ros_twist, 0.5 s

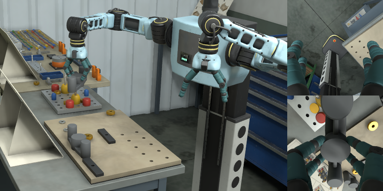R 394 -418 186, 0 1 -100, -62 78 1, 34, tips 21 -24 130, 19 27 131, -19 28 131, -19 -26 131. L 434 314 335, 0 0 -100, 57 -82 0, 112, tips 19 66 131, 19 -66 131, -19 -66 131, -19 66 131. Base. Camera 1522 1199 831, -64 -68 -35, -74 67 5

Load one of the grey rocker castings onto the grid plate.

right_twist: {linear: {x: -0.027, y: -0.159, z: 0.018}, angular: {x: 0.00, y: 0.01, z: 0.69}}
right_gripper: {position: 0.020}
right_thumb: {thumb_x: 0.000, thumb_y: 0.000, thumb_z: 0.000}
right_index: {index_x: 0.000, index_y: 0.000, index_z: 0.000}
right_middle: {middle_x: 0.000, middle_y: 0.000, middle_z: 0.000}
right_ring: {ring_x: 0.000, ring_y: 0.000, ring_z: 0.000}
left_twist: {linear: {x: 0.000, y: -0.001, z: 0.000}, angular: {x: 0.00, y: 0.00, z: 0.00}}
left_gripper: {position: 0.112}
left_thumb: {thumb_x: 0.000, thumb_y: 0.000, thumb_z: 0.000}
left_index: {index_x: 0.000, index_y: 0.000, index_z: 0.000}
left_middle: {middle_x: 0.000, middle_y: 0.000, middle_z: 0.000}
left_ring: {ring_x: 0.000, ring_y: 0.000, ring_z: 0.000}
cmd_vel: {linear: {x: 0.000, y: 0.000}, angular: {z: 0.000}}
